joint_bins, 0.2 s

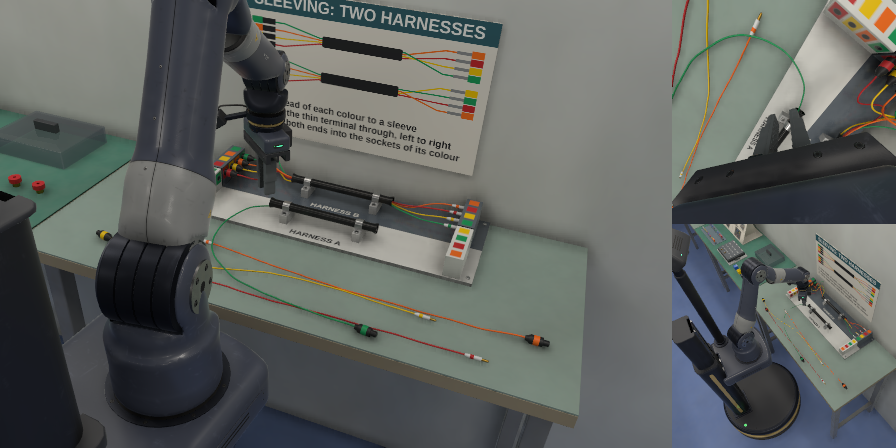R joints -14 34 89 0 56 51, 491 112 95, 0 0 -100, 59 81 0, 18. Torso joints 456. Base. Camera -381 -430 691, 76 34 -55, 44 -89 6

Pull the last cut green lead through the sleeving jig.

125 127 132 128 125 117 43 128 128 128 128
